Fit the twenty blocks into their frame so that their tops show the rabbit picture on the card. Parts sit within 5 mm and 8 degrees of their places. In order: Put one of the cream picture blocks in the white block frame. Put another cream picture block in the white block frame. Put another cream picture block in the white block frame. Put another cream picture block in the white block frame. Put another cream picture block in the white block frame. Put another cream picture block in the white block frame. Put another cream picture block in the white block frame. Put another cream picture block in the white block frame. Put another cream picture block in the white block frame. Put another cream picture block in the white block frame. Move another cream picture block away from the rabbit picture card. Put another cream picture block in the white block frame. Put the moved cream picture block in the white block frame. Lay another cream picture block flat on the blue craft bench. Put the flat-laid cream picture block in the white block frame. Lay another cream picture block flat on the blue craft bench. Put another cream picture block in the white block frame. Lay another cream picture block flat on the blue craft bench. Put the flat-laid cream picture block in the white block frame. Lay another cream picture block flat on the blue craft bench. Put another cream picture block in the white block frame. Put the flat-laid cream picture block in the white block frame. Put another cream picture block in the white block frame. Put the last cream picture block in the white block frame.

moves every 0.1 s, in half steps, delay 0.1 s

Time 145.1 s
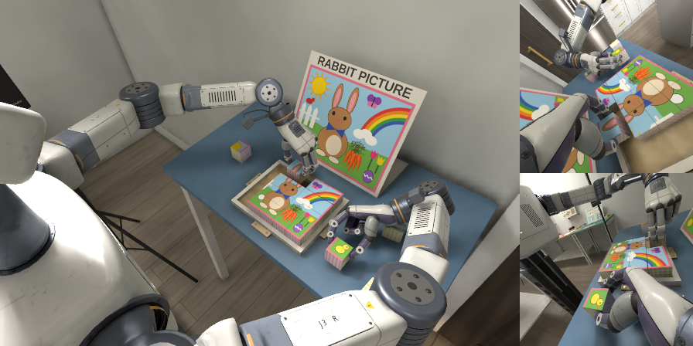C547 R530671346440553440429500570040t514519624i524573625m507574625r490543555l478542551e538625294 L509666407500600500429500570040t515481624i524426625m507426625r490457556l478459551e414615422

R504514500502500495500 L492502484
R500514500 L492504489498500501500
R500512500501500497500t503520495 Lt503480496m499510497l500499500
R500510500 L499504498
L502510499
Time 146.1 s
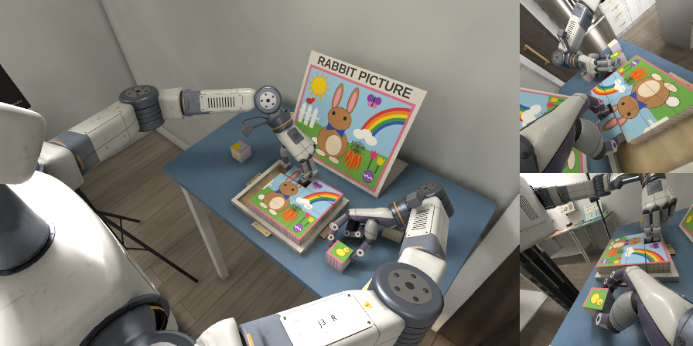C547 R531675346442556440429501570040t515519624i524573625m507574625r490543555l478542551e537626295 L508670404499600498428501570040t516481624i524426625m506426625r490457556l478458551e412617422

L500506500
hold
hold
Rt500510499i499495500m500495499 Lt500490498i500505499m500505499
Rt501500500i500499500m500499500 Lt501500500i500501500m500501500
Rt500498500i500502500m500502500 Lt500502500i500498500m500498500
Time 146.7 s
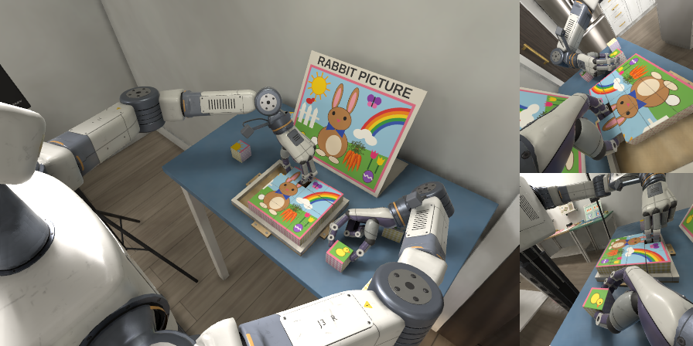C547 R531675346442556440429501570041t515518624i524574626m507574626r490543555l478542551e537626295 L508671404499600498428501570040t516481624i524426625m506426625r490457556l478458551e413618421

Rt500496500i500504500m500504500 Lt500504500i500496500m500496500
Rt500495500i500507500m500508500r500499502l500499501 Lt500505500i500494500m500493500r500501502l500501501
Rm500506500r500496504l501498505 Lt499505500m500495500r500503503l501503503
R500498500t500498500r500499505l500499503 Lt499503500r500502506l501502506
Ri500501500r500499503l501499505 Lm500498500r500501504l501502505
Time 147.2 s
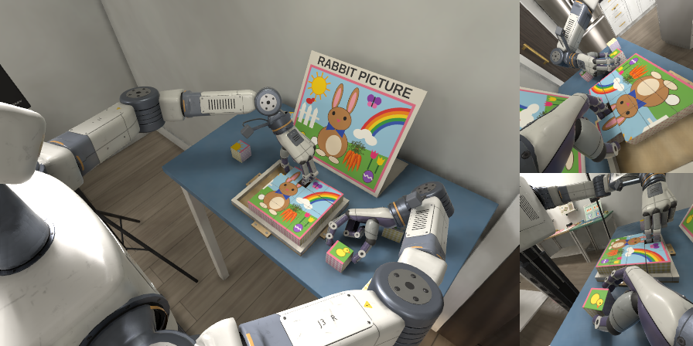C547 R530675346442556440429501570054t515512624i524581626m507582626r490541559l478540554e537626294 L508671404499600498428501570053t515488624i524419625m506420625r490460559l478460554e412618421

R500500500r500501505l501499504 Ll500500502
Rm500499500 Lr500500502l500500502
Rl500499502 L498498501494500494500m500498501r500500502
Rr500500502l500500501 L495494503482500483500r500500502e468520508
R500498500l500500501 L492492506471500470500r500500502l501500502
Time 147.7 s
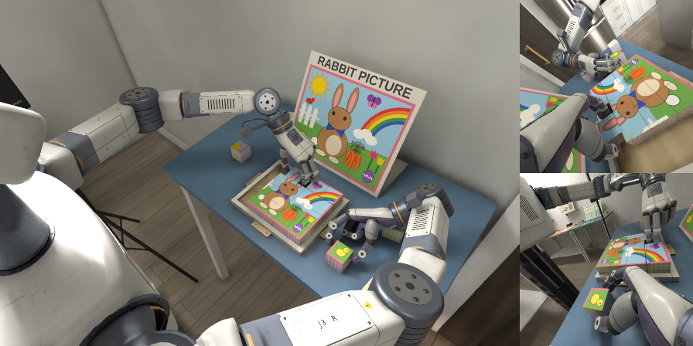C547 R531675346442556440429501570054t515512624i524581626m507581626r490541564l479539559e537626294 L508671404504600494429507570054t515488624i524419625m506418626r490460563l478461558e410620422

R500494500r500499501 L492492506462500463500r500500502
R500488500500502500500r500499501e506486494 L497494504470500469500m500501499r500500502
R500480500502504499500 L508498494482500483500
R502470499504508495500 L519498481494500494500m500501500
R502462495508514494500 L525500475
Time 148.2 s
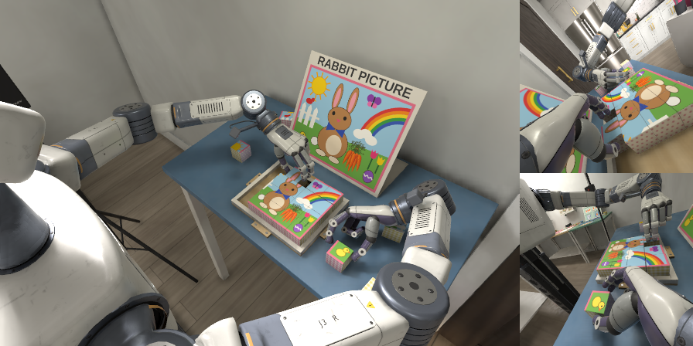C547 R530671346441557442430501572054t515512624i524581626m507581626r490540566l479539559e539623291 L509669403524594474433535566054t515488624i524419625m506419625r490460566l479461559e404629421

R501460493510524488500 L522500477t500499500
R498462492512534485500 L516502483
R498470492514542479500 L510500488
R497480490516548475500 L507500492
R497490490515552472500e504466376 L502498499
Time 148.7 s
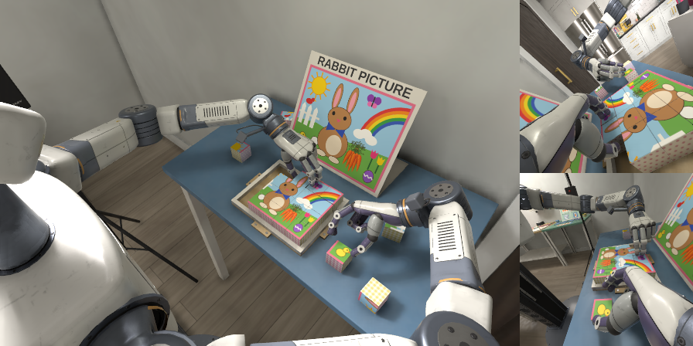C547 R530664345438571466454501589054t515512624i524581626m507581626r490540566l479539559e544616267 L513669399524594475433535566054t515488624i524419625m506419626r490460566l479461559e407629420

R495494491514552470500 L495496507
R495496491511552469500 L491492509
R494498492506550469500 L492488506
R494498492503546471500 L489480508499494503500e483482511
R494498494502542474500 L477472517500484504500e463472520
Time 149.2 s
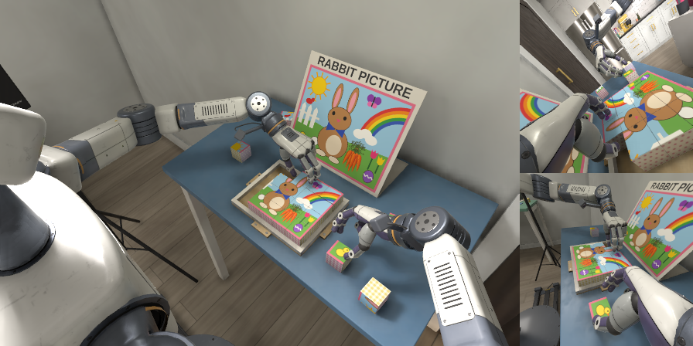C547 R529664344451587496495502600054t515512624i524581626m507581626r490540566l479539559e542609243 L511667400524594475432534565053t515488624i524419625m506419626r490460566l479461559e406628421

R493498495501538477500 L460472535501470506500e435468527
R494498497499534478500 L438482553500454509500e405466530
R492498498498532479500 L427490571498440513500e391458529
R495498498496532480500 L427496580497432515500
R495498498494532480500 L437498586495428516500
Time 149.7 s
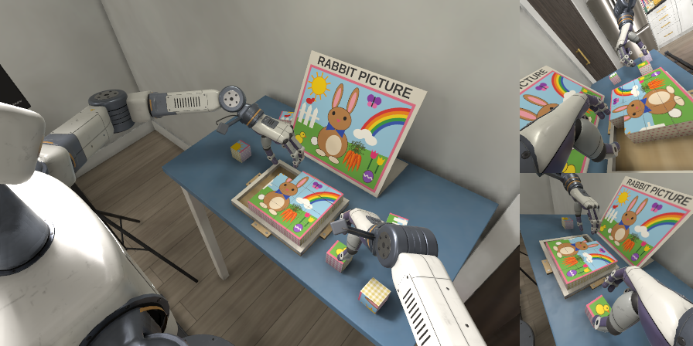C547 R528664344467594507522500598054t515512624i524581626m507581626r490540566l479539559e540604236 L499663412524596483412529537053t515487624i524419625m506419626r490460566l479461559e389621427

R496500497493532483500 L448500586494428514500
R496500497492532481500 L461500589491428514500
R495500498491534480500 L474500588489430513500
R496498500491536478500 L488498592488428511500
R496500502490536481500 L499500596487426509500e513478502
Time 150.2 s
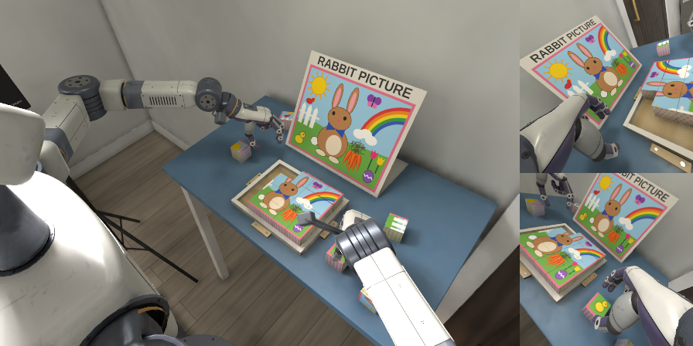C547 R528663343487599508550500586054t515512624i524581626m507581626r490540566l479539559e541603238 L488663436520597489405517473053t515487624i524419625m506419626r490460566l479461559e374610429

R496500502489534483500 L512500600486424507500
R496500502488530486500 L527500601485422506500
R497502499490524490500 L541502603484422504500
R500506500494516492500 L552502602484422504500
R500508500495508496500e506494520 L556502593485430501500
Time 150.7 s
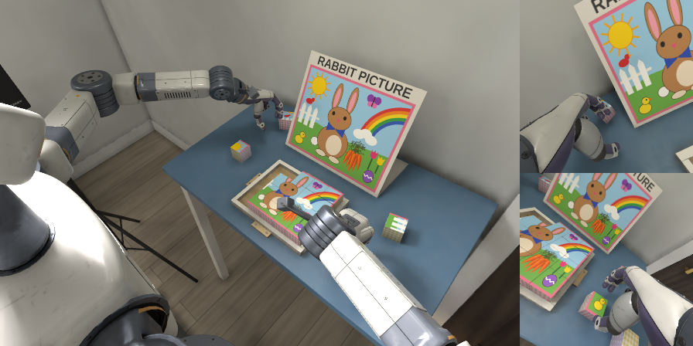C547 R528664343499600501569500572054t515512624i524581626m507581626r490540566l479539559e544604248 L495663461522597490441505420053t515487624i524419625m506419626r490460566l479461559e388609429

R500510500 L555500577488440499500
R500508500 L542506554493458499500
L528510531496474500500
R497502499 L514512513497488499500
L505510504
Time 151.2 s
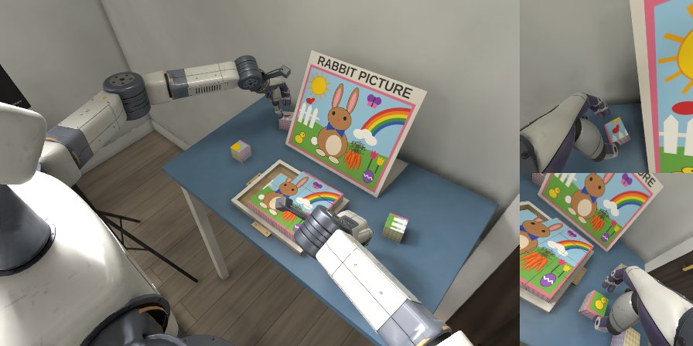C547 R527665343500600500570500572054t515512624i524581626m507581626r490540566l479539559e544603250 L504664474526596491470499405053t515487624i524419625m506419626r490460566l479461559e405610425

hold
hold
hold
R502502499 L502504499
R502506499 L502508499
R502514499 L502518499e504502498
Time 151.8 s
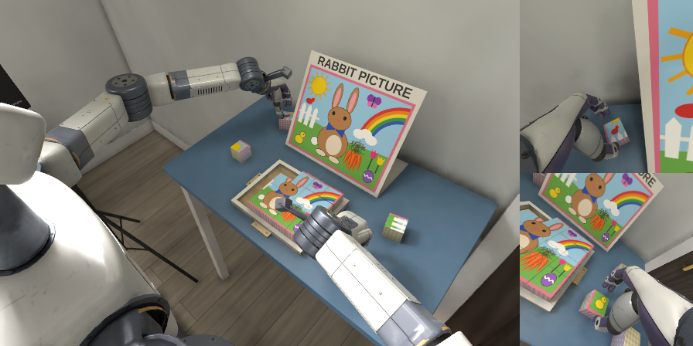C547 R527666343500600500570500572054t515512624i524581626m507581626r490540566l479539559e544603249 L504665474526596491470500405053t515487624i524419625m506419626r490460566l479461559e406611425

R502522499 L504528498503502501500e505506497
R502528499 L504532500
R502528499 L504534498
R500522500 L504524498
R500514500 L504514498
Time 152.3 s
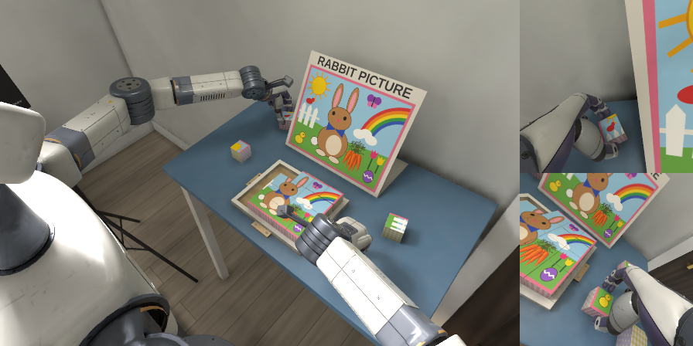C547 R528672343500600500570500572054t515512624i524581626m507581626r490540566l479539559e544606250 L505672473526596492469500405053t515487624i524419625m506419626r490460566l479461559e407613424

L500506500
hold
hold
hold
Rt500505500i500495500m500494500
hold
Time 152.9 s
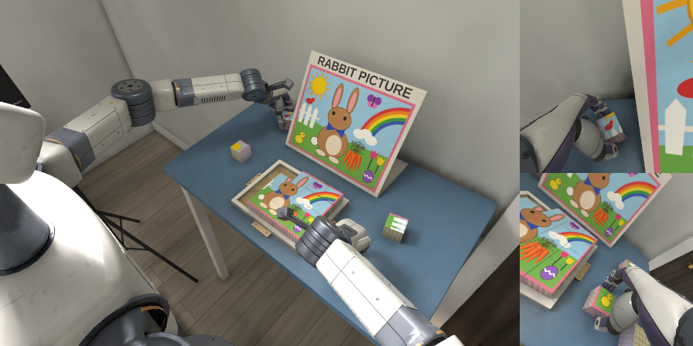C547 R528672343500600500570500572052t515513624i524580626m507580626r490540566l479539559e544606250 L505673473526596492469501405053t515487624i524419625m506419626r490460566l479461559e407614424

Rt500505500i500495500m500494500
Rt500504500i500495500m500495500
Rt500504500i500495500m500499500
Ri500498500m500497499
Rt500511498i499496499m499494498r500500498l500500498
Rt501519496i499492498m499490497r500500497l501500497
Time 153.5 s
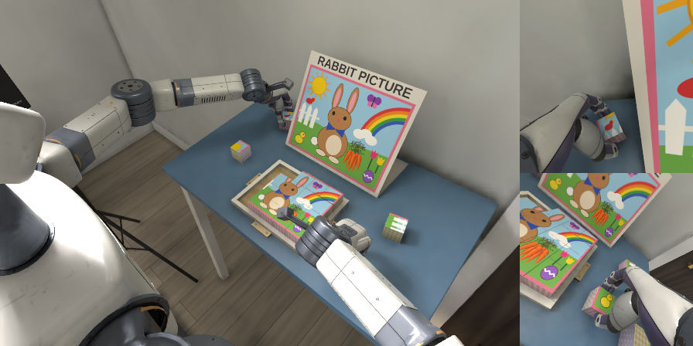C547 R528672343500600500570500572042t515517625i524574626m507574626r490540566l479539559e544606250 L505673473526596492469501405053t515487624i524419625m506419626r490460566l479461559e407614424

Rt501520496i499491498
Rt501521496i499489498m500488497r500500497l501501497
Rr500500497
Rl500500498
R500498500r500500497l500500498
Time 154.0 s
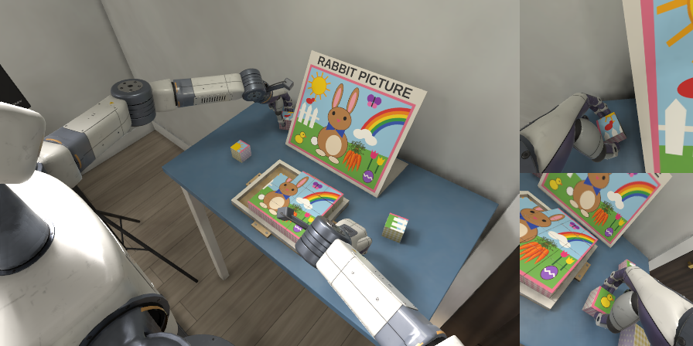C547 R528672343500600500570500572040t515518624i524573625m506573626r490540561l479540555e544606250 L505673473526596492469501405053t515487624i524419625m506419626r490460566l479461559e407614424

R500492500
R498480501r500501497l500501498
R494456506499500498500
R485436515
R463430538m500490497r499501499l500501499e508468553 Le500502500
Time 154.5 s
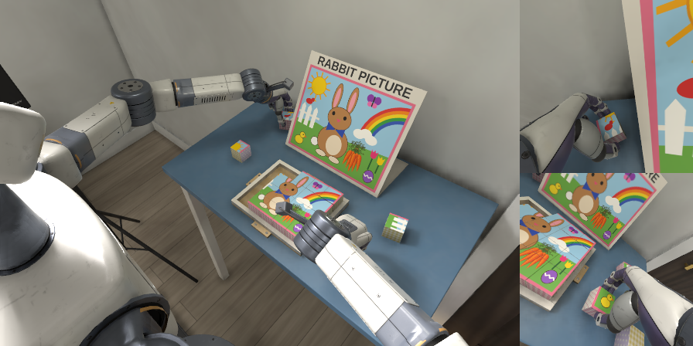C547 R527665344500600500570500572040t515518624i524573625m506573626r490541557l479541552e544604251 L505673473526596492469501405053t515487624i524419625m506419626r490460566l479461559e407614424

R438438562e511466594
R413462584e505476638
R400482598t502520496i499491498r500501499l500500499e493488662
R392496605e479498670
R392498605e463500665
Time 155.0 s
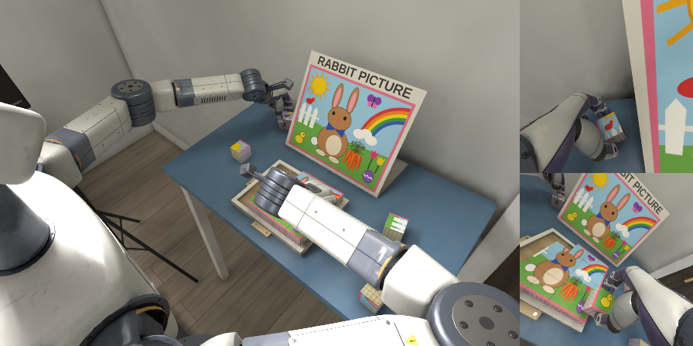C547 R509656361500600500570500572040t515518624i524573625m507573626r490542556l478542551e545599275 L505673473526596492469500405053t515487624i524419625m506419626r490460566l479461559e407614424

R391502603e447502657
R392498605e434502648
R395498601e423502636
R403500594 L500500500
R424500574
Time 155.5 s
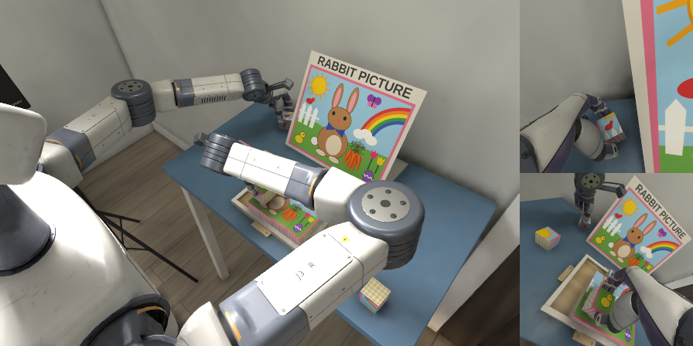C547 R481656389501600499570500572040t515518624i524573625m507573626r490542556l478541551e527599318 L505673473526596492469500405053t515487624i524419625m506419626r490460566l479461559e407614424

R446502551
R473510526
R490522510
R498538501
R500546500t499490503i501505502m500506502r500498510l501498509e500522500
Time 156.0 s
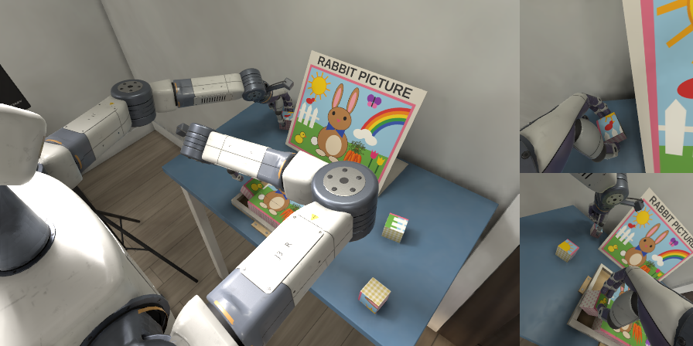C547 R473659396500600499570500572014t517535621i523565624m506564623r490542556l478541551e521602326 L505673473526596492469501405053t515487624i524419625m506419626r490460566l479461559e407614424

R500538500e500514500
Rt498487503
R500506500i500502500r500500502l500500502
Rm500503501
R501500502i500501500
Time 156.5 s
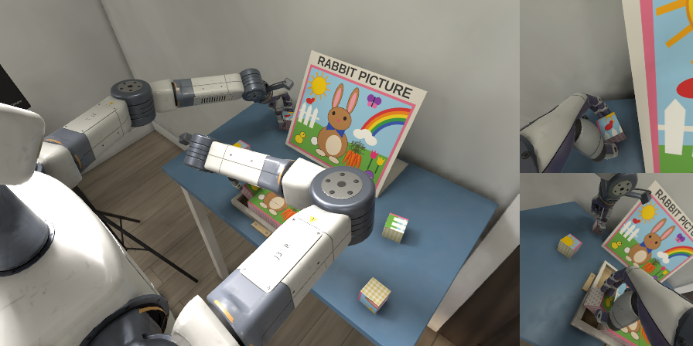C547 R473665396501600500570499572033t515523625i524571625m506569624r490540566l479539560e520605326 L505673473526596492469501405053t515487624i524419625m506419626r490460566l479461559e407614424

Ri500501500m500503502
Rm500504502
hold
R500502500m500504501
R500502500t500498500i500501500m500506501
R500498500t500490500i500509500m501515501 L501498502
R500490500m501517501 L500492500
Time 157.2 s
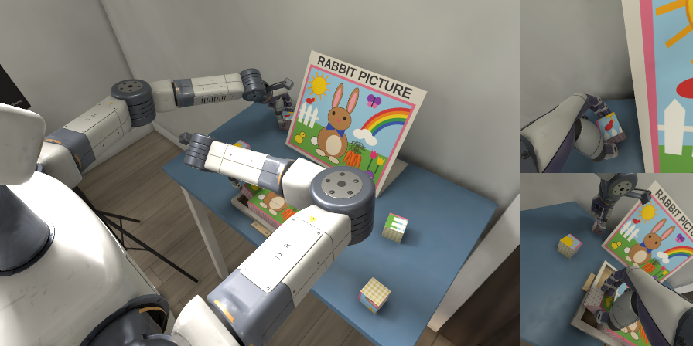C547 R473665396501600500570500572036t515521625i524573625m506572625r490540566l479539560e520604326 L505673473526596492469501405053t515487624i524419625m506419626r490460566l479461559e407614424

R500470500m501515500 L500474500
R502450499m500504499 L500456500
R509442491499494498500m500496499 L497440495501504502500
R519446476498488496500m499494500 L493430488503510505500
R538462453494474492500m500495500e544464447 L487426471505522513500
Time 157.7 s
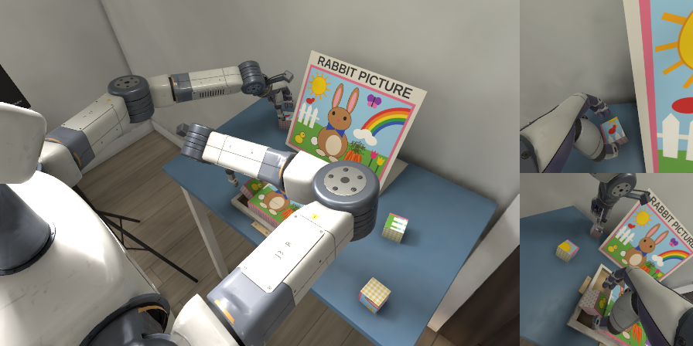C547 R474657395501600500569500573056t515512625i524581625m507586625r490540566l479539560e521601325 L505666473525596492468501405053t515487624i524419625m506419626r490460566l479461559e406611425

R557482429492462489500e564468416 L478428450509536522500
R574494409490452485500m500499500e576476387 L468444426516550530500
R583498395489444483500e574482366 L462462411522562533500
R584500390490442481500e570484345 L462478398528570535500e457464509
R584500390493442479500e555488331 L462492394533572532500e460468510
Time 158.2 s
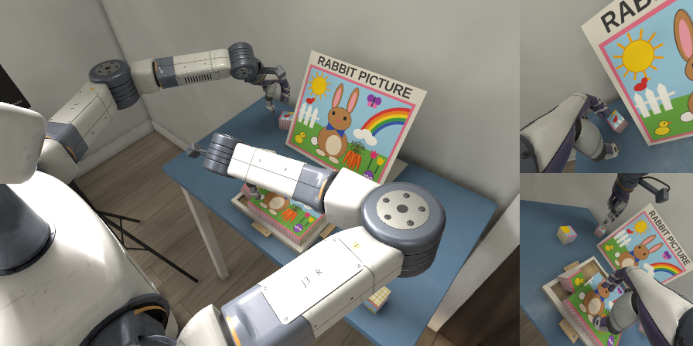C547 R491652375514599495537499593054t515512625i524581625m506582625r490540566l479539560e540593296 L497650458502600500435502424053t515487624i524419625m506419626r490460566l479461559e396600428

R584502390496442480500e540496316 L464500390538572530500
R584502390496442480500e521502305 L466504389540572524500
R582502393498444479500e502512300 L470504387543572520500
R578500400500446479500e480518305 L474504387544572515500
R573500407502452483500e461520319 L477504388545572508500
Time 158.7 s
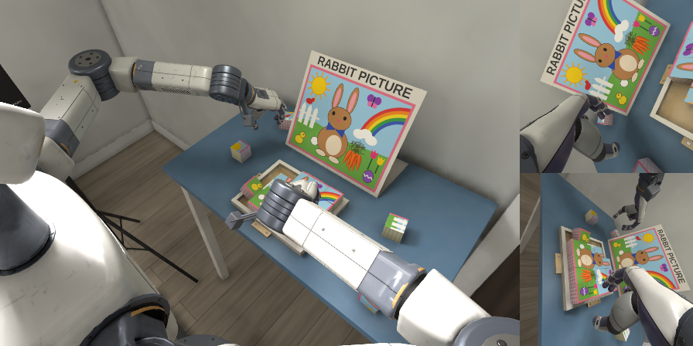C547 R510652351531595503493500600054t515512625i524581625m506581625r490540566l479539560e545593259 L489649435491594533405501470053t515487624i524419625m506419626r490460566l479461559e389595429

R568502414503456485500e448522338 L479506387544572502500
R561504423503460485500 L479506389546572496500
R558504426504460486500 L484506389544572490500
R556510430505464488500 L489506393542568485500
R555516433507466487500 L491508398538566482500
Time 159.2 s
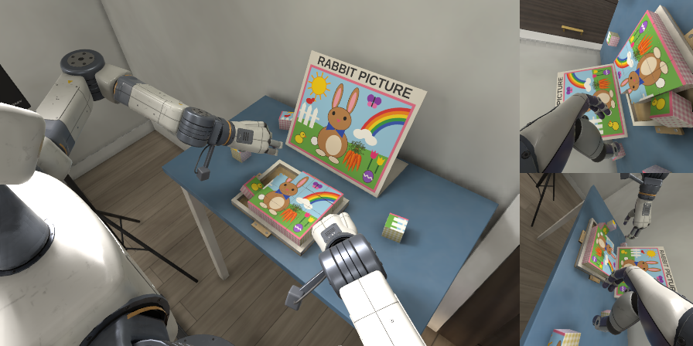C547 R527652329539590521454500589054t515512625i524581625m506581625r490540566l479539560e529601216 L485650406527570566407501537053t515487624i524419625m506419626r490460566l479461559e383597429

R550528440505468488500 L494508412531558481500
R543540448506470490500 L497506434523544483500
R531546461503478494500 L499508460512528489500
R521550475503486496500 L502512478506516494500e499512498
R510540488 L502512492e503502501
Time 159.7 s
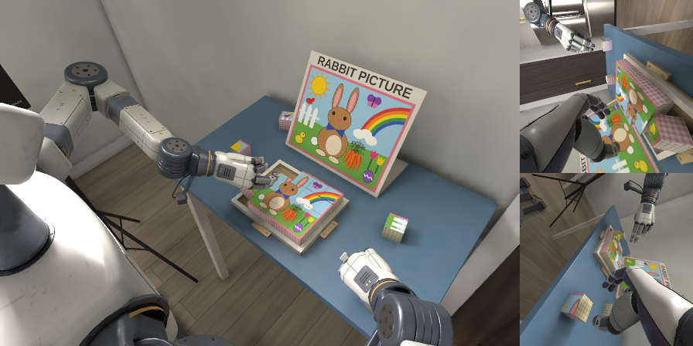C547 R538660317540585534435499576054t515512625i524581625m506581625r490540566l479539560e520605205 L485650389560551562428500569053t515487624i524419625m506419626r490460566l479461559e381604429

R503528496 L502508499e502502499
R500512500 L500504500500500500500
hold
hold
hold
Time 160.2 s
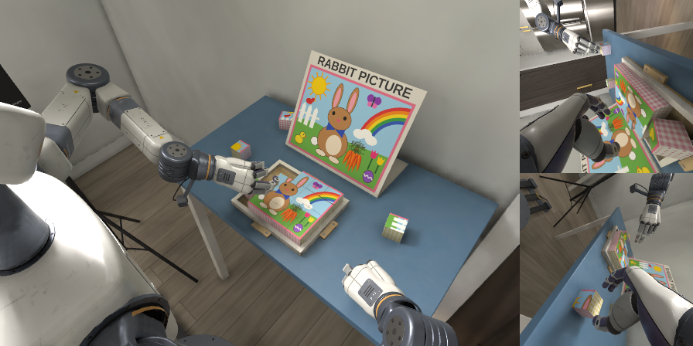C547 R538665316539585535434500575054t515512625i524581625m506581625r490540566l479539560e520605205 L486652388561550561429500570053t515487624i524419625m506419626r490460566l479461559e381604429

L501496502
R500502500 L501492502498498501500
R500506500499498498500 L499490503496488505500
R503510501 L498488501490476510500
R505514502 L498490505477460517500
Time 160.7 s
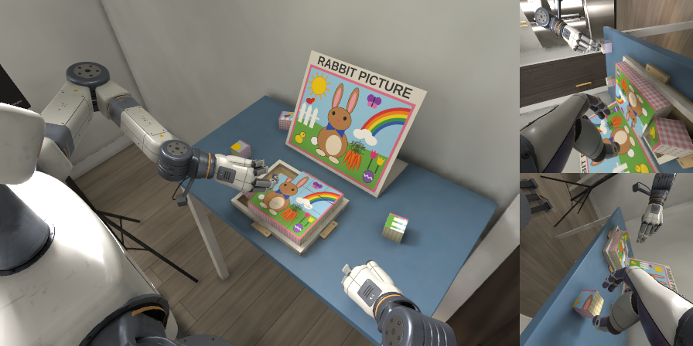C547 R538666316540585535433500574054t515512625i524581625m506581625r490540566l479539560e521605206 L485650388555554564424500565053t515487624i524419625m506419626r490460566l479461559e384602429

R505518502 L499492507468444521500e567472494
R504520503 L498494513459430522500e570476492
R504522503 L496492514454424520500e566484488
R504522503 L493494517448422514500e546498489
R502522504 L491496518447422508500e528508494
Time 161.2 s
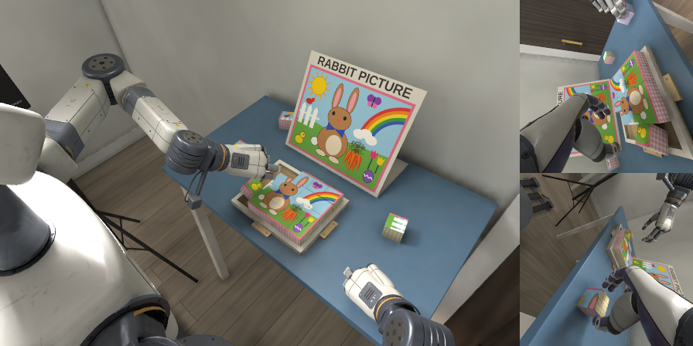C547 R540671317539585535433500574054t515512625i524581625m506581625r490540566l479539560e522605207 L483650391508582557401500514053t515487624i524419625m506419626r490460566l479461559e398598427

R502516504 L491496521447420499500e512516498
R501514502 L489498522448420491500e496522502
R500510500 L487506523451424485500e482526505
R500506500 L486514521456426480500
L487532518462436479500
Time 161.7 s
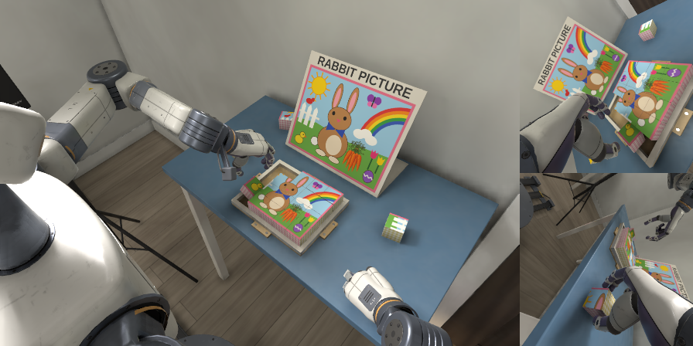C547 R540674317540585535433500574054t515512625i524581625m506581625r490540566l479539560e524604209 L479651394491598519411500455053t515487624i524419625m506419626r490460566l479461559e398602428

L489544513472448481500
L491554509484466486500
L495550503492482493500
L498538501
L500520500
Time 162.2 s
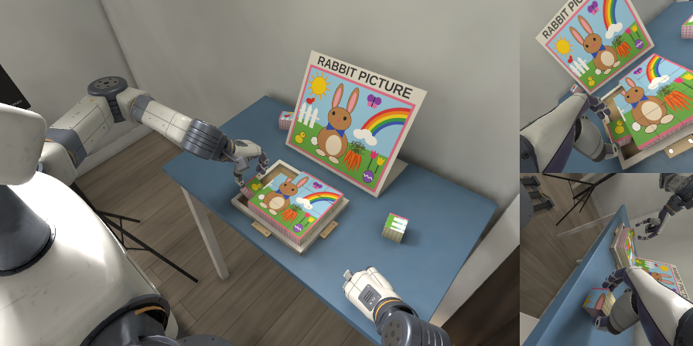C547 R540674317540585535433500574054t515512625i524581625m506581625r490540566l479539560e524605209 L477662396499600499430499429053t515487624i524419625m506419626r490460566l479461559e392614428

L500508500
hold
hold
L500502500
L499506498502500499500
L499514498504500498500
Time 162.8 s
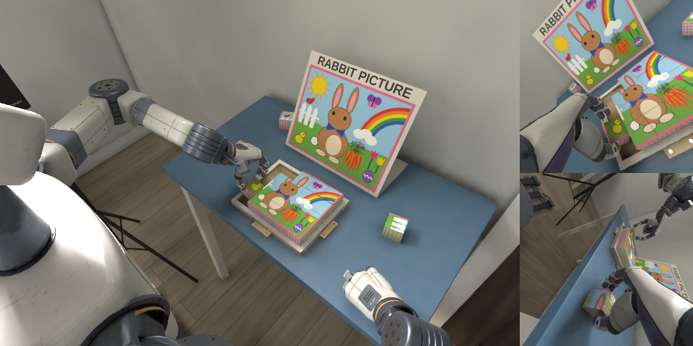C547 R540674317540585535433500574054t515512625i524581625m506581625r490540566l479539560e524605209 L477664396500600499430499429053t515487624i524419625m506419626r490460566l479461559e392615428

L496522497504502498500
L497528499e496506500
L498530501
L501522502
L500514500
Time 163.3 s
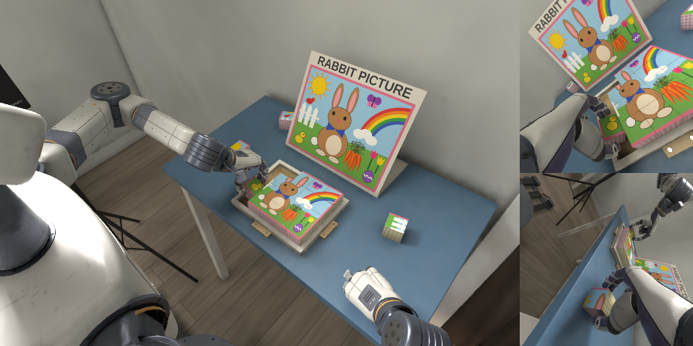C547 R540674317540585535433500574054t515512625i524581625m506581625r490540566l479539560e524605209 L477670396500600501429501429053t515487624i524419625m506419626r490460566l479461559e392617427

hold
hold
hold
Rt500506500i500495500m500494500 Lt500495500i500505500m500505500
Rt500510500m500490500
R500498500t500504500i500495500m500495500 Lt500495500i500505500m500505500
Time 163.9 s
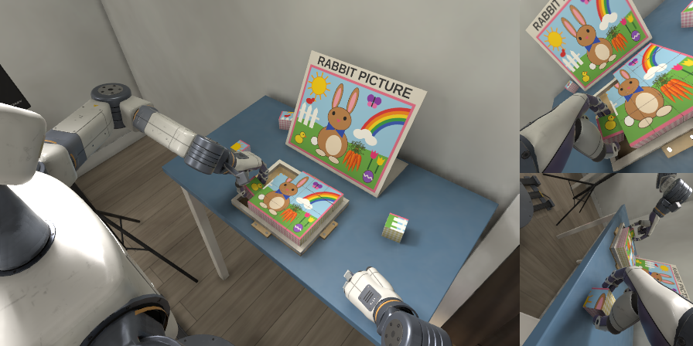C547 R540674317540585535433500574045t515517625i524577625m506576625r490540566l479539560e524605209 L477670396500600501429501429047t515484624i524423625m506423626r490460566l479461559e392617427

Rt500504500i500495500m500495500 Lt500496500i500505500m500506500
Rt500503499i500498500m500498499 Lt500496500i500505500
Rt501512498i499496499m500495498r500500498l500500498 Lt500497500i500501500m500502499
Rt502519496i499493499m500492498r500500497 Lt501488498i499503499m500504498r500500498l500500498
Rt501521495i499491498m500490497l501500497 Lt501481496i499507498m500507497r500500497
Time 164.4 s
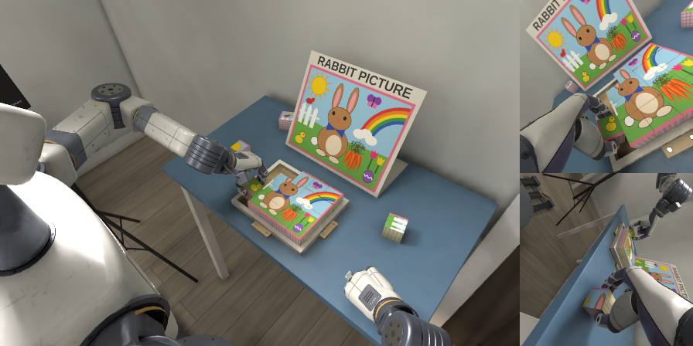C547 R540674317540585535433500574041t515519624i524575625m506575625r490540565l478539559e524605209 L477670396500600501429501429042t515483625i524425625m506426626r490460566l479461559e392617427

Ri499490498m500489497r500500497 Lt501480495i499509498m500509497l501500497
Ri499489498r500500497l501501498 Lt501480496i499511498m500511497r500500497
Rl501501498 Lr500500497l501499498
Rt501520496r500500497l500500498 Ll500500498
Rm499489497l500500498 Lr500500497l500500498
R500494500 L500496500
